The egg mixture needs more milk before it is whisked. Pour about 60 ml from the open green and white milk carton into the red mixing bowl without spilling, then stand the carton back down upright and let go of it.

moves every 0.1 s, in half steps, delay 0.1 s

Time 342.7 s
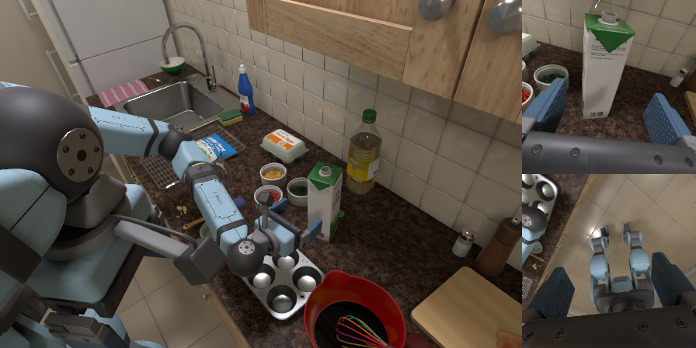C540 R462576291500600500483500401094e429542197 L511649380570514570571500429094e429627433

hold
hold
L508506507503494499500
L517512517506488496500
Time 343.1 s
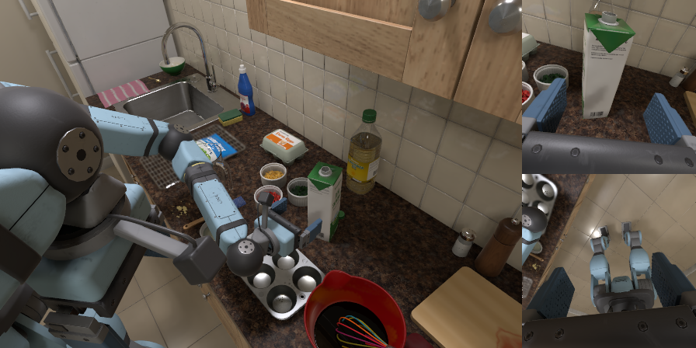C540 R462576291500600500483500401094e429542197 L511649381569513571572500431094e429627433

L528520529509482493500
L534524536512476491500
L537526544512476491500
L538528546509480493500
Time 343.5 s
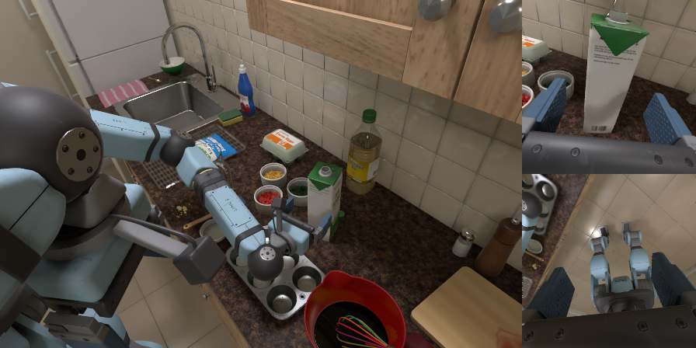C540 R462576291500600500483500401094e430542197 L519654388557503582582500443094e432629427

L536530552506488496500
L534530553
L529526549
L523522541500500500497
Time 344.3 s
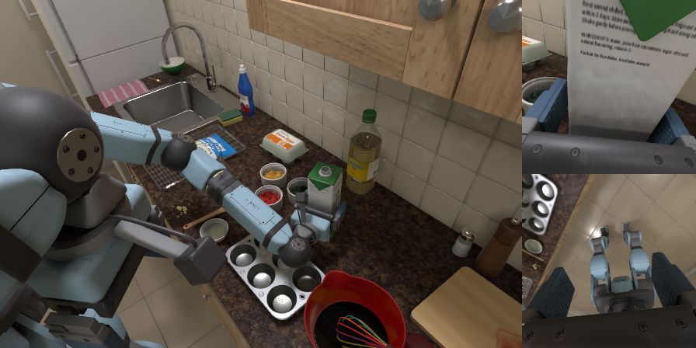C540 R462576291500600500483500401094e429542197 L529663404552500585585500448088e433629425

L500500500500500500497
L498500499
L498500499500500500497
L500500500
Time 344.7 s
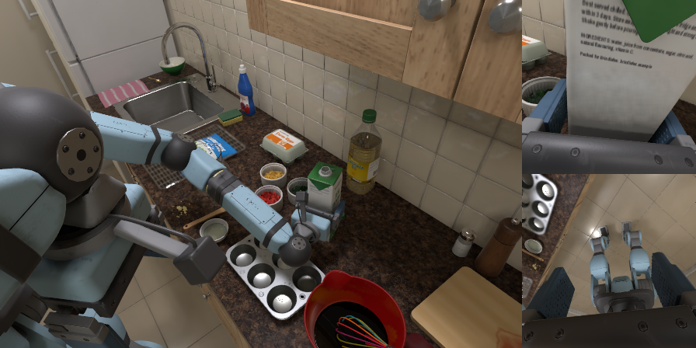C540 R462576291500600500483500401094e430542197 L529663404552500585585500448082e432629425

L500500500500500500497
hold
L500500500500500500497
hold
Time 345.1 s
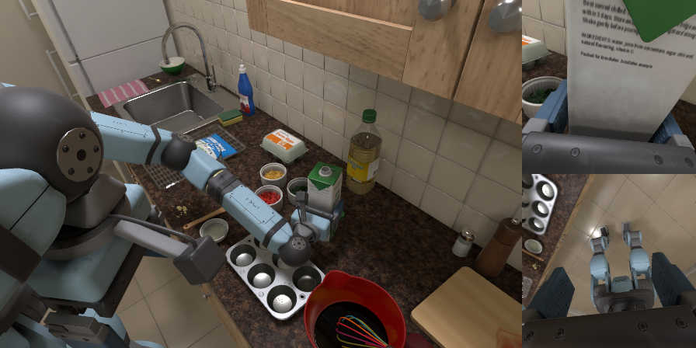C540 R462576291500600500483500401094e430542197 L529663404552500585585500448076e432629425

L500500500500500500497
hold
L500500500500500500497
hold
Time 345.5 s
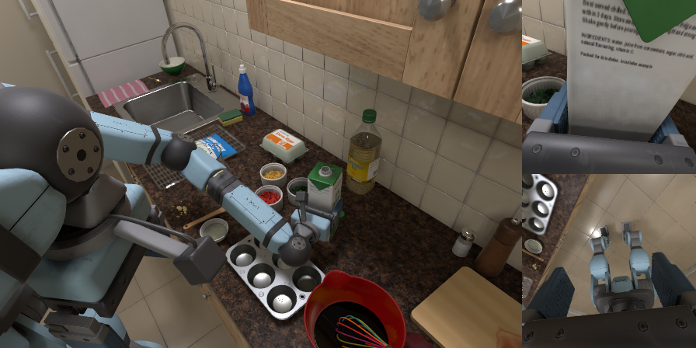C540 R462576291500600500483500401094e430542197 L529663404552500585585500448070e433629425

L500500500500500500497
hold
L500498500500500500497
L500488500
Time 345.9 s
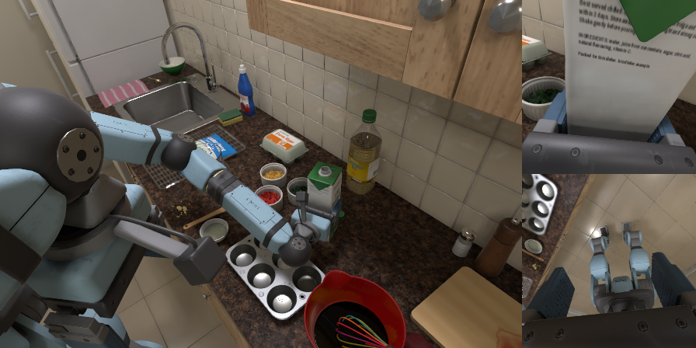C540 R462576291500600500483500401094e430542197 L529663404552500585585500448067e433629425

L498472499
L496452492
L490444486
L489448483e507482515
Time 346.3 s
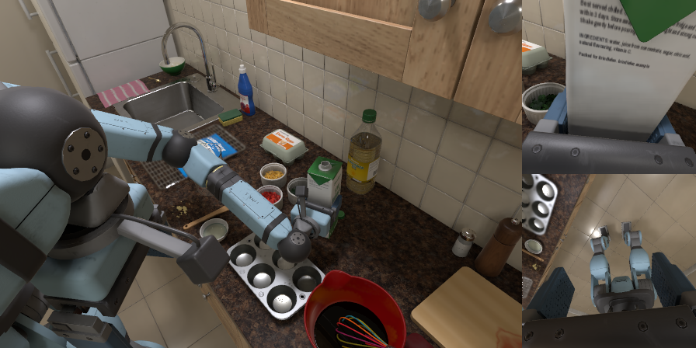C540 R463576291500600500483500401094e430542197 L528656403552501585585500448067e433627428

L493460489
L498478493
hold
hold
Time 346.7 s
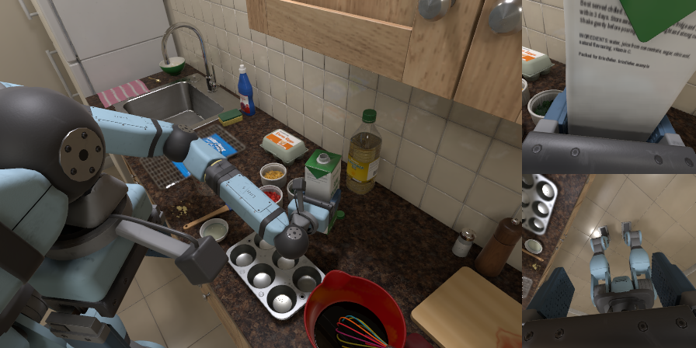C540 R463576291500600500483500401094e429543197 L527651401552501585585500448067e434625429

L498496499
hold
hold
L498496499
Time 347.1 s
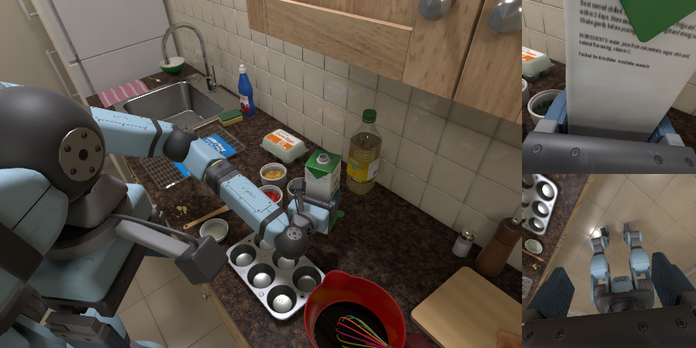C540 R463576291500600500483500401094e429543197 L527651401552500585585500448067e434625429

hold
hold
L500494494504504501500
L505492487508508503500
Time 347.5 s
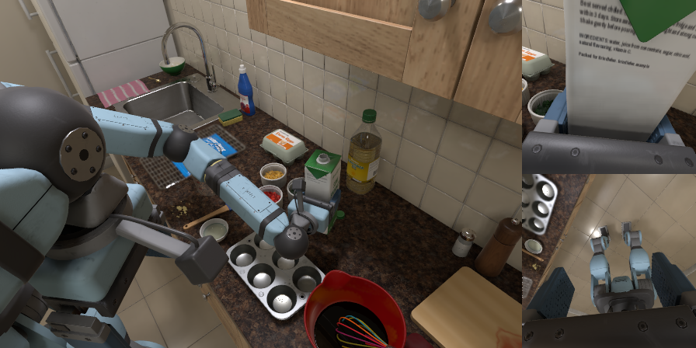C540 R463576291500600500483500401094e429543197 L527651401553500585585501447067e434625430

L509490480509514503500
L512490474511518504500
L514488467515524506500
L518486462519528507500
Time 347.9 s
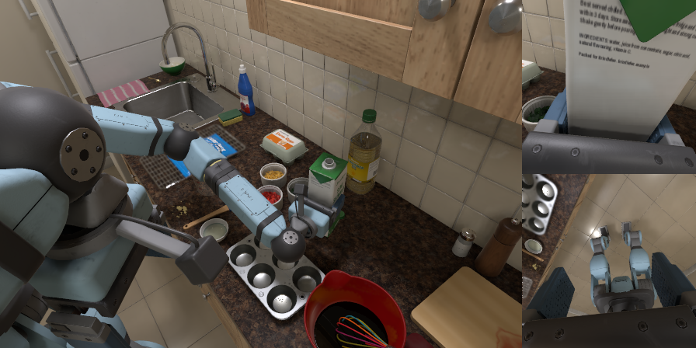C540 R463576291500600500483500401094e429543197 L530649395564495576576509436067e435623430

L519486460521528508500
L519486460521528508500
L520484458519530507500
L518486458518530509500
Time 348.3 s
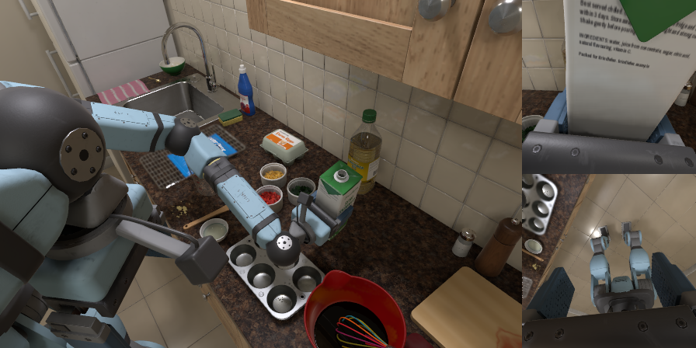C540 R463576291500600500483500401094e429543197 L535647386580489559560523423067e436620431

L518488458520528509500
L517488459521528508500
L514492461521530508500
L514494462518530509500
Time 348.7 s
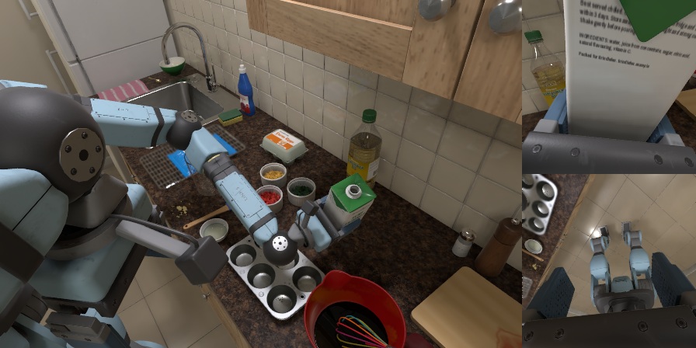C540 R463576291500600500483500401094e429543197 L538646377591487538540539417067e438616433

L511498464518528509500e509476510
L509500463521528508500
L509500463521530508500
L509500463519528507500
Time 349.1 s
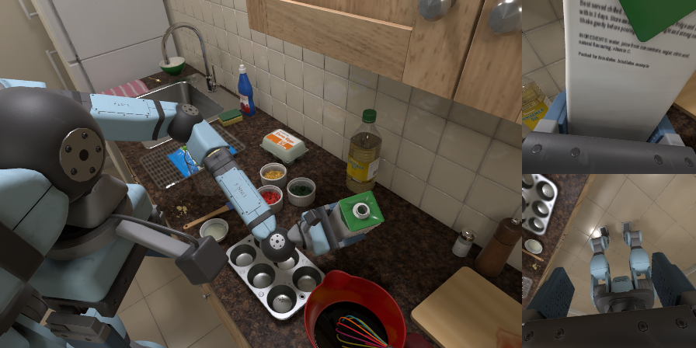C540 R463576291500600500483500401094e429543197 L541647369598490515519553417067e439612435

L509500465519528507500
L509502465521530508500
L509502465521528508500
L508502467521526508500
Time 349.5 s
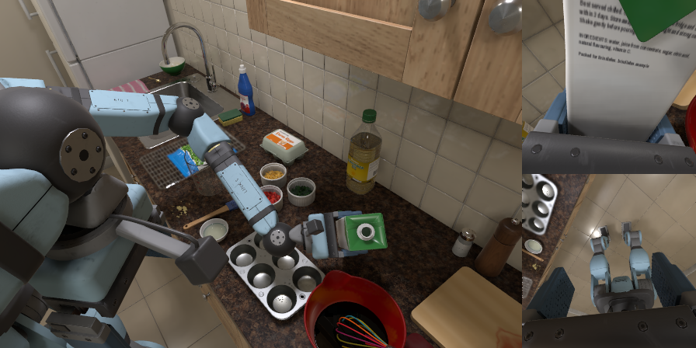C540 R463576291500600500483500401094e429543197 L543648361600495493498565424067e441608436

L506502472526522505500
L503500480532516501500
L500502487533510497500
L500500496534504495500e512480496
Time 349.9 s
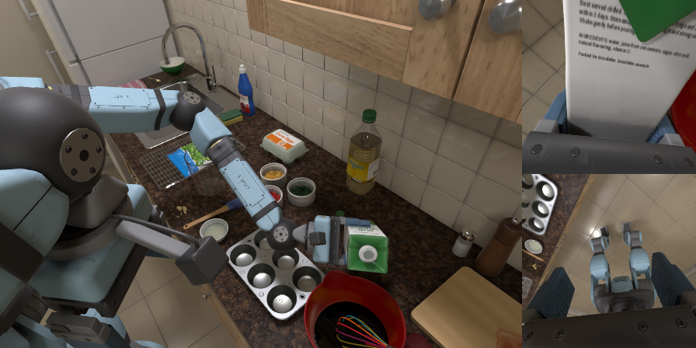C540 R463576291500600500483500401094e429543197 L544649356598500479488579440067e443604436

L500498500536500494500
L500494500535500492500
L499498502531500492500
L500496504528500493500
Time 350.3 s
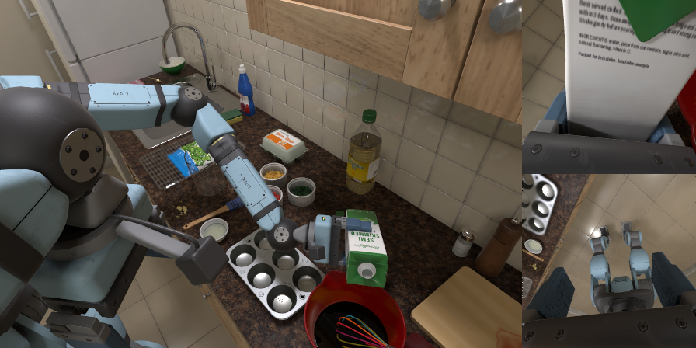C540 R463576291500600500483500401094e429543197 L544650356598500479492592462067e445601435

L500496504523500496500
L499494504518500496500
L499496504514500497500
L499494502510500497500
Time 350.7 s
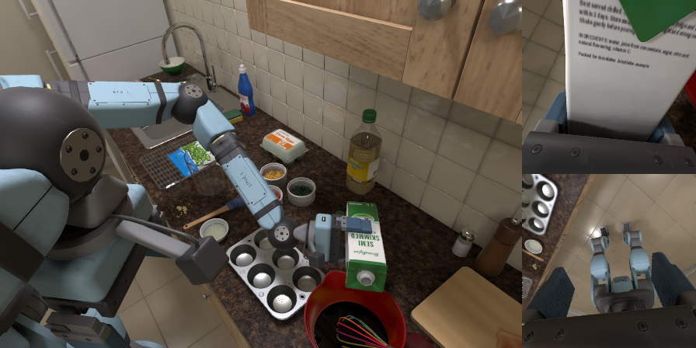C540 R463576291500600500483500401094e429543197 L544650357598500479494597476067e445599435

L500494500505500498500
hold
hold
hold
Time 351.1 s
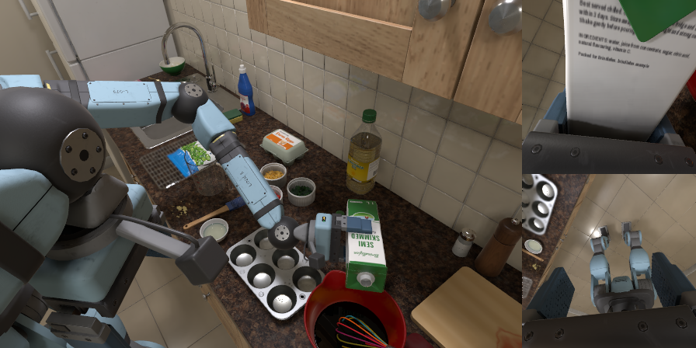C540 R463576291500600500483500401094e429543197 L545649357598500479495597478067e445599435

hold
hold
hold
hold
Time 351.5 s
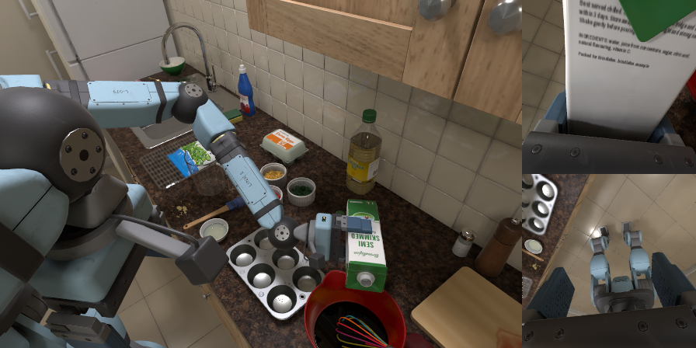C540 R463576291500600500483500401094e429543197 L545649357598500479495597478067e445599435

hold
hold
hold
L498494499505500498500
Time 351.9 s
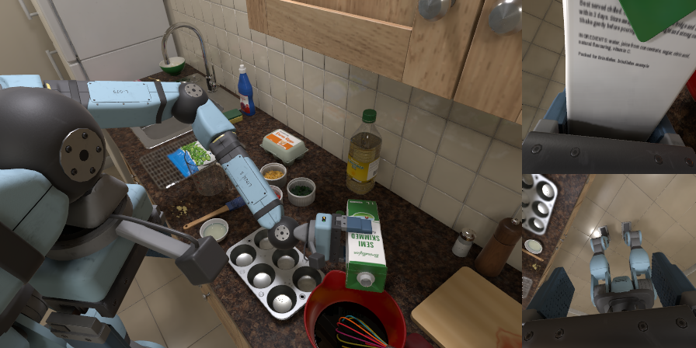C540 R463576291500600500483500401094e429543197 L545649357598500479495597478067e445599435

L497494501510500497500
L499492502511500498500
L500494500511500498500
L498494499
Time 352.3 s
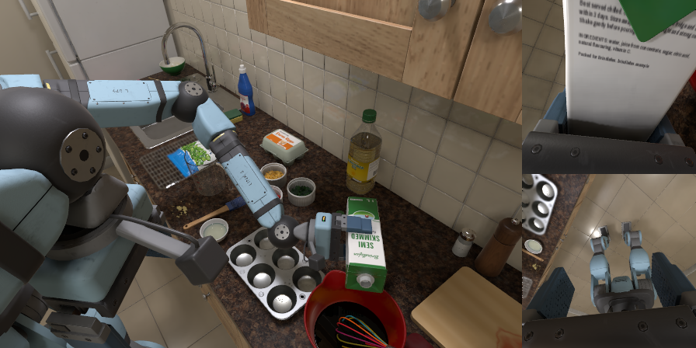C540 R463576291500600500483500401094e429543197 L545649358598500479496599485067e446598435

hold
L498496499501500498500
hold
hold
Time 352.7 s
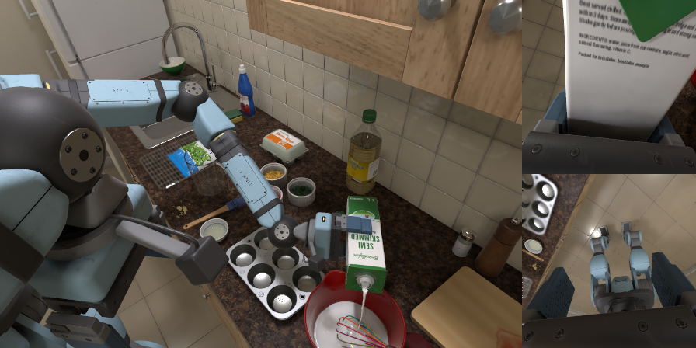C540 R463576291500600500483500401094e429543197 L545649358598500479497599486067e446598435

hold
hold
hold
hold
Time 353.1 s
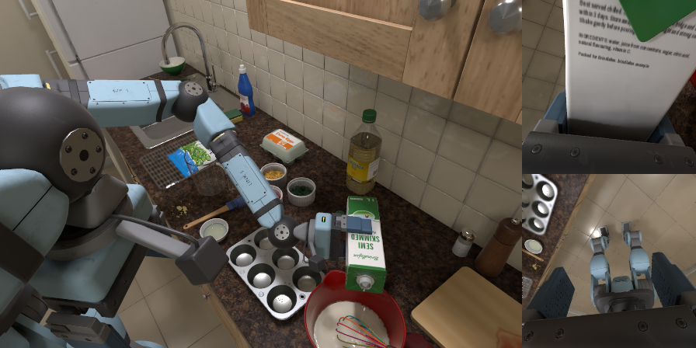C540 R463576291500600500483500401094e429543197 L545649358598500479497599486067e446598435

hold
hold
hold
hold
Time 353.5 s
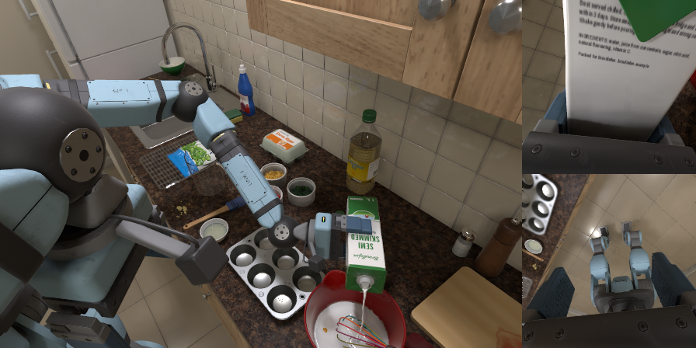C540 R463576291500600500483500401094e429543197 L545649358598500479497599486067e446598435

L500494500503500499500
L500494500505500498500
hold
L498496499
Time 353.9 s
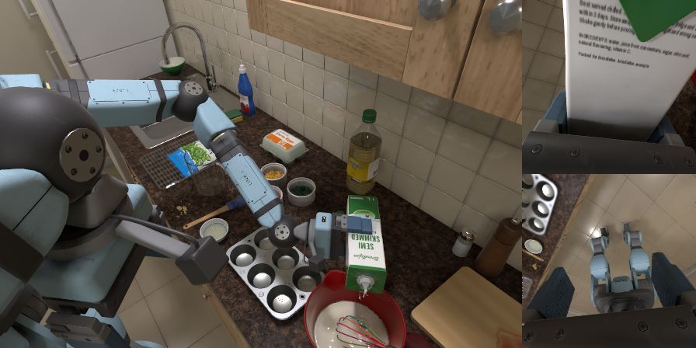C540 R463576291500600500483500401094e429543197 L545649358598500479498599488067e446598435

hold
hold
hold
hold
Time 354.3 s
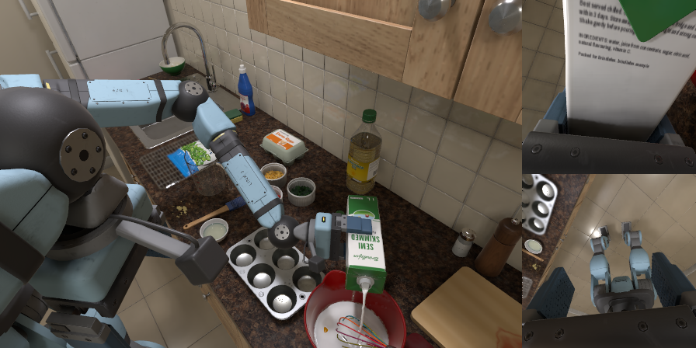C540 R463576291500600500483500401094e429543197 L545649358598500479498599488067e446598435

hold
hold
hold
hold
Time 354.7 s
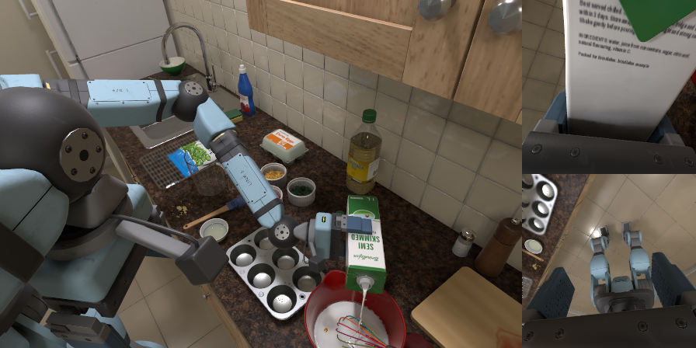C540 R463576291500600500483500401094e429543197 L545649358598500479498599488067e446598435

hold
hold
hold
hold
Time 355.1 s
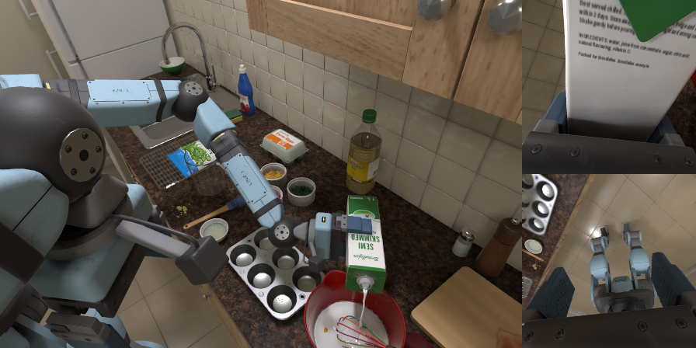C540 R463576291500600500483500401094e429543197 L545649358598500479498599488067e446598435

hold
hold
hold
hold
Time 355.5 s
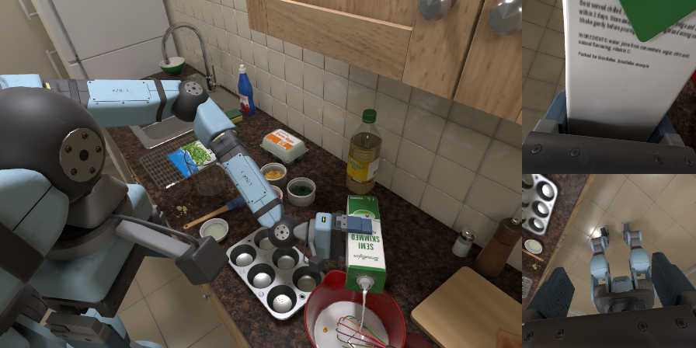C540 R463576291500600500483500401094e429543197 L545648358598500479498599488067e446598435

hold
hold
hold
hold
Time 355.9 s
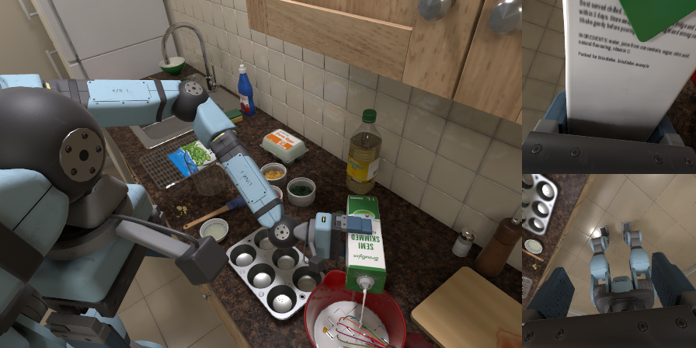C540 R463576291500600500483500401094e429543197 L545648358598500479498599488067e446598435

hold
hold
hold
hold
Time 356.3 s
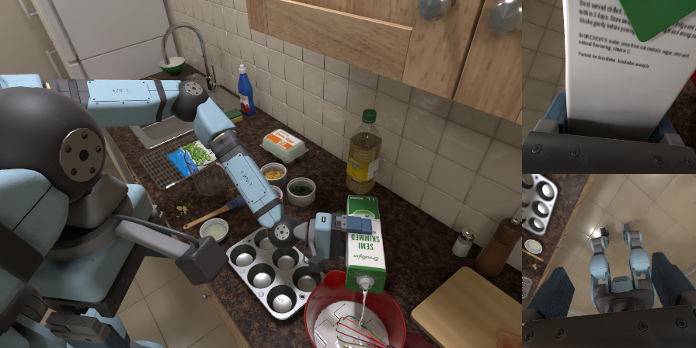C540 R463576291500600500483500401094e429543197 L545648358598500479498599488067e446598435

hold
hold
hold
hold
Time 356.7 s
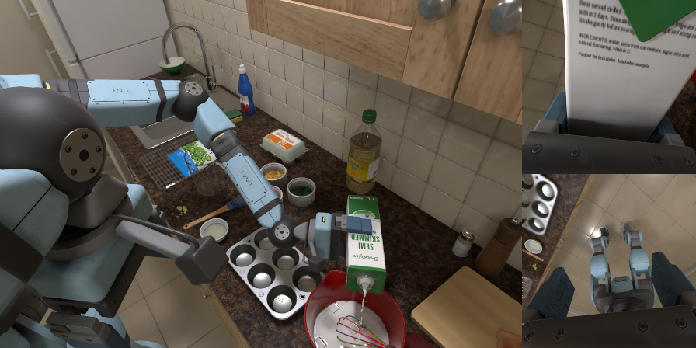C540 R463576291500600500483500401094e429543197 L545648358598500479498599488067e446598435

hold
hold
hold
hold
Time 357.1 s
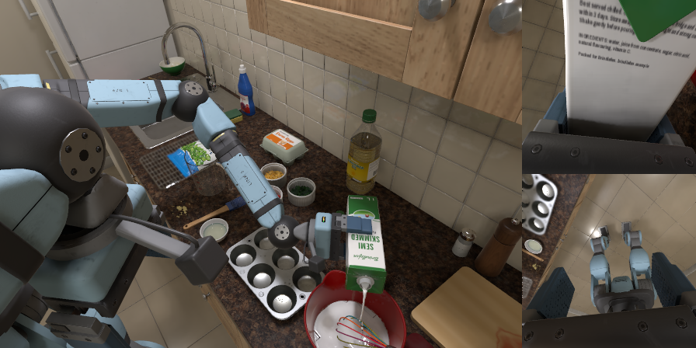C540 R463576291500600500483500401094e429543197 L545648358598500479498599488067e446598435

hold
hold
hold
hold
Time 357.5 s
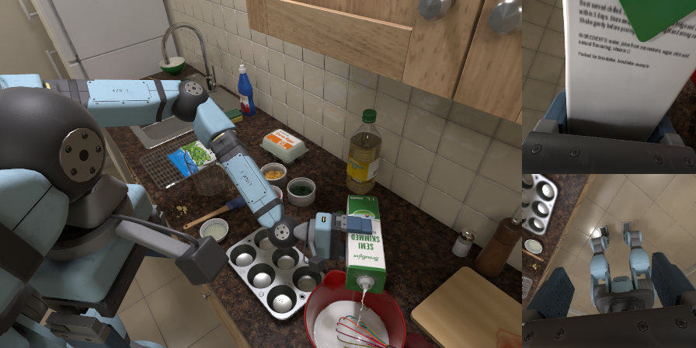C540 R463576291500600500483500401094e429543197 L545648358598500479498599488067e446598435

hold
hold
hold
hold
